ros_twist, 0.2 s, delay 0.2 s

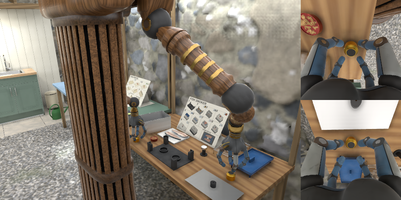R 444 -453 98, 0 0 -100, 77 64 0, 68, tips 0 -44 179, 44 0 179, 0 44 179, -44 0 179. L 326 286 43, 0 0 -100, -77 -63 0, 68, tips 0 44 179, 43 0 179, 0 -44 179, -44 0 179. Base. Camera -583 -957 862, 62 72 -32, 75 -66 -4

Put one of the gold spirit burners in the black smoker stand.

right_twist: {linear: {x: 0.000, y: 0.000, z: 0.000}, angular: {x: 0.00, y: 0.00, z: 0.00}}
right_gripper: {position: 0.068}
right_thumb: {thumb_x: 0.000, thumb_y: 0.000, thumb_z: 0.000}
right_index: {index_x: 0.000, index_y: 0.000, index_z: 0.000}
right_middle: {middle_x: 0.000, middle_y: 0.000, middle_z: 0.000}
right_ring: {ring_x: 0.000, ring_y: 0.000, ring_z: 0.000}
left_twist: {linear: {x: -0.001, y: 0.000, z: -0.010}, angular: {x: 0.00, y: 0.00, z: 0.00}}
left_gripper: {position: 0.067}
left_thumb: {thumb_x: 0.000, thumb_y: 0.000, thumb_z: 0.000}
left_index: {index_x: 0.000, index_y: 0.000, index_z: 0.000}
left_middle: {middle_x: 0.000, middle_y: 0.000, middle_z: 0.000}
left_ring: {ring_x: 0.000, ring_y: 0.000, ring_z: 0.000}
cmd_vel: {linear: {x: 0.000, y: 0.000}, angular: {z: 0.00}}
